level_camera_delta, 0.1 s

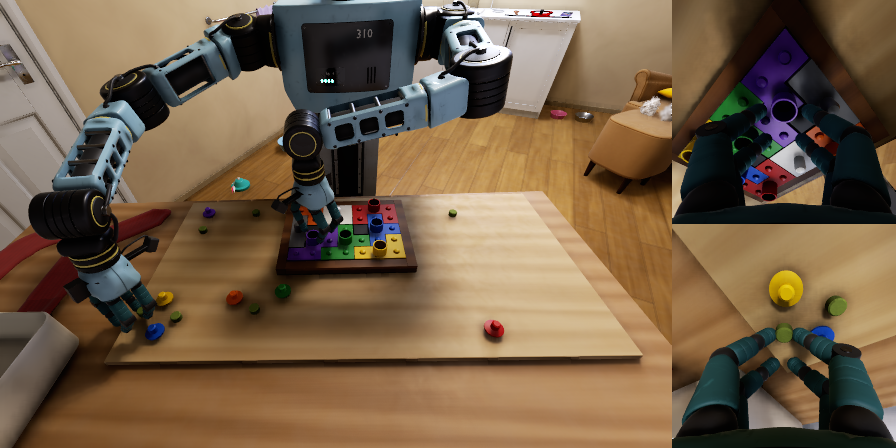R -389 478 294, -6 99 -12, 88 0 -47, 15, tips 19 -15 131, 19 16 131, -19 11 130, -19 -13 130. L -58 455 490, 4 100 2, -71 1 71, 35, tips 19 26 131, 19 -26 132, -19 -21 130, -19 21 131. Base. Camera 522, -3 67 74, 100 4 0

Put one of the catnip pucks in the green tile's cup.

R521460508500491500485t500506498i500491497m500497499r500503499 L520480506501500500499t500500500i500499500m500497500r500503500
